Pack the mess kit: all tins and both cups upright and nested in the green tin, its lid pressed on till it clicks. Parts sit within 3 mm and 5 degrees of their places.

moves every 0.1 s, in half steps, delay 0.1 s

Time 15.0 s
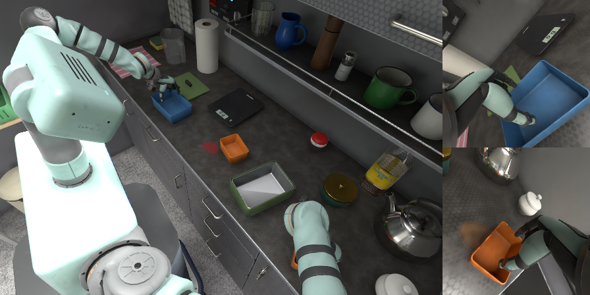C551 R566675299492600503591508460036t513506605i513573605m505537563e532610237 L449674460501600500423500437045t513500605i513422605m505463563e371588431

hold
hold
hold
hold
L496498498
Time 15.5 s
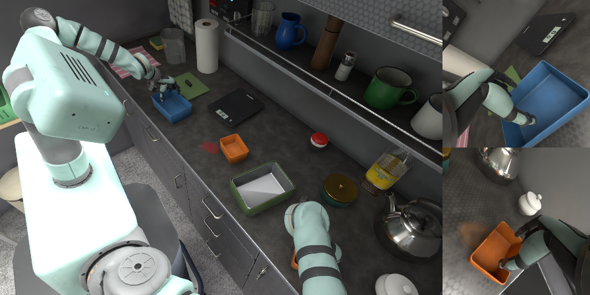C551 R566675299492600503591509460036t513506605i513573605m505537563e532610237 L449674460501600500423501436045t513500605i513422605m505463563e371588431

hold
hold
L498498498
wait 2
L498508496500502502500
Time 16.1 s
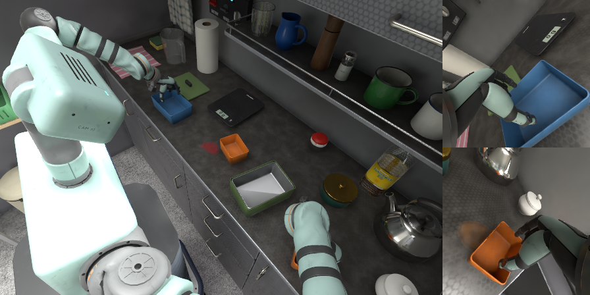C551 R566675299492600503591509460036t513506605i513573605m505537563e532610237 L449674460501600500423501436045t513500605i513422605m505463563e371588431

L500518496498502502500
L500526498
L498528498
L498522498
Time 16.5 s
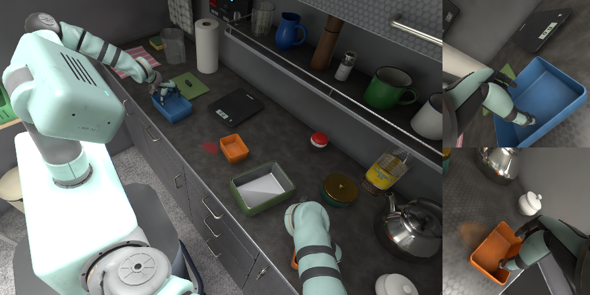C551 R566675299492600503591509460036t513506605i513573605m505537563e532610237 L449679460500600499422499437045t513500605i513422605m505463563e371592433

L498512498
L498504498
hold
hold
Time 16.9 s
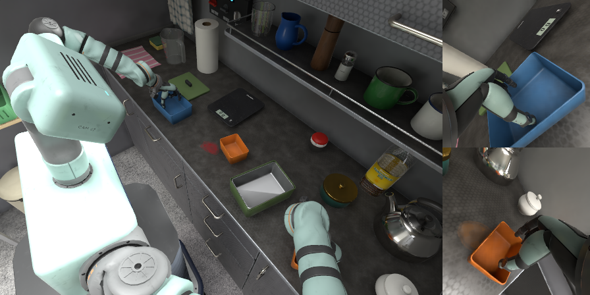C551 R566675299492600503591509460036t513506605i513573605m505537563e532610237 L449682460500600499422499437045t513500605i513422605m505463563e371596435

Lt500508500i505497501
Lt500515497i506487497
Li505486497
Lt500509497i502486495
Lt500516493i502482493
